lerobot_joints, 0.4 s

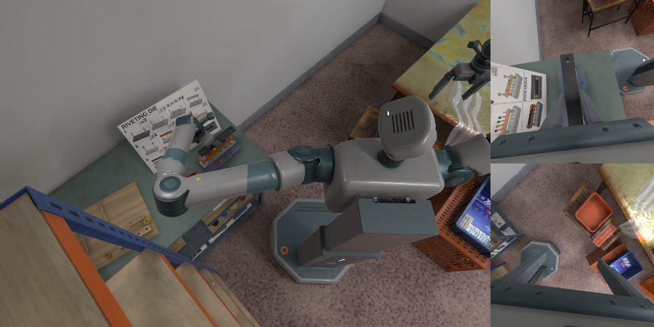R joints -13 137 4 121 -52 59 -153, 452 -413 314, 0 0 -100, 0 -100 0, 128. L joints 61 117 -81 119 112 -55 -53, 311 591 155, 26 -26 -93, -72 -70 0, 36. Torso joints 754. Base. Camera -306 398 1253, 42 4 -91, 3 -100 -3
{"right_j1.pos": -13.0, "right_j2.pos": 137.3, "right_j3.pos": 4.1, "right_j4.pos": 120.6, "right_j5.pos": -52.0, "right_j6.pos": 58.8, "right_j7.pos": -152.9, "right_grip.pos": 100, "left_j1.pos": 61.2, "left_j2.pos": 117.3, "left_j3.pos": -80.8, "left_j4.pos": 118.7, "left_j5.pos": 111.7, "left_j6.pos": -54.6, "left_j7.pos": -52.6, "left_grip.pos": 28, "t1.pos": 753.5, "forward.pos": 0.0, "left.pos": 0.0, "turn_left.pos": 0.0}

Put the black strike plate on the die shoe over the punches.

{"right_j1.pos": -12.9, "right_j2.pos": 137.3, "right_j3.pos": 4.0, "right_j4.pos": 120.7, "right_j5.pos": -52.0, "right_j6.pos": 58.8, "right_j7.pos": -152.8, "right_grip.pos": 100, "left_j1.pos": 61.6, "left_j2.pos": 118.2, "left_j3.pos": -81.4, "left_j4.pos": 118.0, "left_j5.pos": 113.2, "left_j6.pos": -55.1, "left_j7.pos": -54.2, "left_grip.pos": 20, "t1.pos": 753.7, "forward.pos": 0.0, "left.pos": 0.0, "turn_left.pos": 0.0}
